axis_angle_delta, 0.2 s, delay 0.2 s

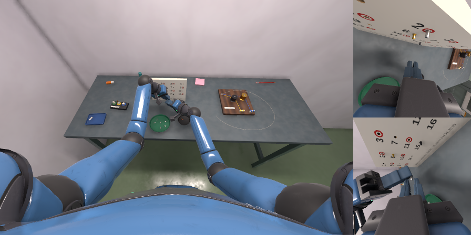R 653 73 101, 63 69 -36, 0 -47 -89, 14. L 688 80 109, 29 -45 -85, 0 -88 47, 4. Camera 101 2 759, 55 2 -83, 3 -100 0

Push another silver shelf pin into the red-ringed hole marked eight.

right position: 0.2 0.2 -0.1; rotation: -0.09 0.76 0.64 0.4
left position: 0.0 0.0 0.0; gripper: 0.0
